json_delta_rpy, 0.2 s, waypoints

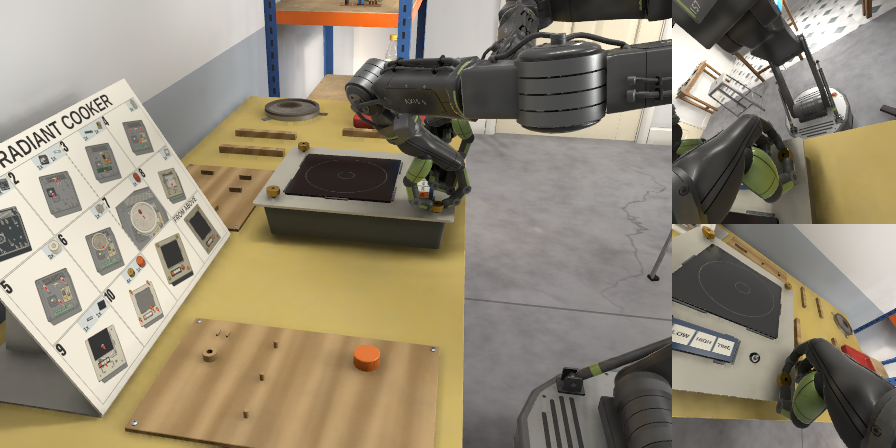R 466 -105 65, 0 0 -100, 95 -32 0, 7, tips 12 32 106, 19 62 108, 7 46 62, -10 43 56, -22 42 51. L 470 104 67, 1 2 -100, 93 36 1, 6, tips 22 -32 107, 18 -62 109, 6 -45 62, -10 -43 56, -22 -42 51. Base. Camera 462 985 506, 17 -87 -47, -98 -19 0

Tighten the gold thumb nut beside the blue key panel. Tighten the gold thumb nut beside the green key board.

{"right": {"position": {"x": -0.8, "y": -1.7, "z": -1.1}, "rotation": {"roll": -0.4, "pitch": 0.5, "yaw": -8.4}, "grip": 0.00, "thumb": {"thumb_x": 9.7, "thumb_y": 22.8, "thumb_z": -14.6}, "index": {"index_x": 3.1, "index_y": -23.0, "index_z": -16.1}, "middle": {"middle_x": 0.0, "middle_y": 0.1, "middle_z": 0.0}, "ring": {"ring_x": -0.4, "ring_y": -0.4, "ring_z": 0.0}, "little": {"little_x": 0.7, "little_y": -0.8, "little_z": 0.7}}, "left": {"position": {"x": 0.3, "y": 2.1, "z": -0.2}, "rotation": {"roll": 0.6, "pitch": 0.2, "yaw": -8.1}, "grip": 0.00, "thumb": {"thumb_x": -2.8, "thumb_y": -21.4, "thumb_z": -13.2}, "index": {"index_x": 6.1, "index_y": 25.3, "index_z": -19.2}, "middle": {"middle_x": 0.0, "middle_y": 0.0, "middle_z": -0.3}, "ring": {"ring_x": -0.2, "ring_y": 0.3, "ring_z": 0.0}, "little": {"little_x": 0.7, "little_y": 0.8, "little_z": 0.6}}, "base": {"forward": 0.2, "left": 0.0, "turn_left": 0.0}}
